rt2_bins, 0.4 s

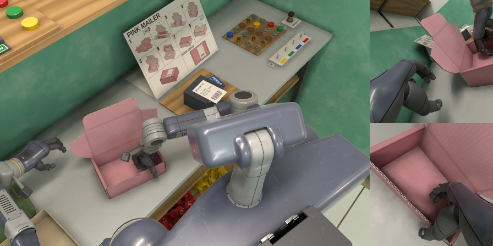R 443 7 32, -34 -3 -94, 93 13 -34, 70, tips 14 6 125, 24 93 125, 6 88 126, -10 40 66, -22 39 60. L 607 246 121, 19 -49 -85, -31 79 -53, 44, tips 15 -17 125, 24 -76 125, 6 -77 125, -10 -40 66, -21 -40 59. Base. Camera -184 289 1117, 52 -36 -78, -58 -81 -1

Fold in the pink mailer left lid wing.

0 128 128 128 128 128 128 57 128 128 128 128 124 129 128 128 128 128 128 128 128 128 128 116 106 126 132 130 146 137 128 128 128 128 128 128 128 128 128 128 128 128 128 128 128 128 128 128
